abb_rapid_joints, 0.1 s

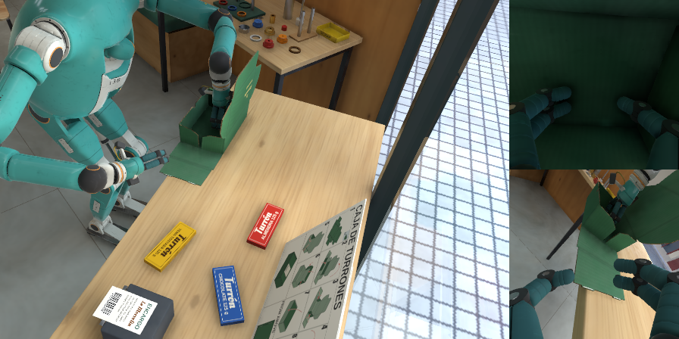R joints 11 65 6 105 130 -58 -38, 434 -280 51, 31 88 -36, 71 4 70, 47, tips 0 -33 130, 12 31 131, -12 31 131. L joints 95 37 -65 92 70 -91 -16, 524 28 13, 10 0 -99, -1 100 0, 59, tips 0 39 138, 12 -37 138, -12 -38 139. Torso joints 396. Base. Camera 932 -1085 959, -17 69 -70, 94 33 10
T_ROB_R: MoveAbsJ [11.0,65.4,5.7,104.9,130.1,-57.9,-38.3], vmax, fine, tool0;
T_ROB_R: g_MoveTo 46.5;
T_ROB_R: Set_thumb [0.0,-32.5,129.5];
T_ROB_R: Set_index [11.5,31.3,131.0];
T_ROB_R: Set_middle [-11.5,30.9,130.6];
T_ROB_L: MoveAbsJ [94.6,36.8,-65.2,92.0,70.5,-91.3,-16.3], vmax, fine, tool0;
T_ROB_L: g_MoveTo 59.2;
T_ROB_L: Set_thumb [0.0,39.0,137.9];
T_ROB_L: Set_index [11.5,-36.7,138.2];
T_ROB_L: Set_middle [-11.5,-37.9,138.8];
Set_torso [396.2];
Set_base [0.0,0.0,0.0];

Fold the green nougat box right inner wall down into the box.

T_ROB_R: MoveAbsJ [11.2,65.5,5.7,104.8,130.1,-57.9,-38.2], vmax, fine, tool0;
T_ROB_R: Set_thumb [0.0,-32.6,129.3];
T_ROB_R: Set_index [11.5,31.2,131.4];
T_ROB_R: Set_middle [-11.5,31.3,131.1];
T_ROB_L: MoveAbsJ [94.1,36.5,-65.9,91.6,69.8,-90.9,-16.3], vmax, fine, tool0;
T_ROB_L: g_MoveTo 64.4;
T_ROB_L: Set_thumb [0.0,40.0,139.2];
T_ROB_L: Set_index [11.5,-43.7,141.4];
T_ROB_L: Set_middle [-11.5,-37.8,138.9];
Set_base [0.0,0.1,0.0];
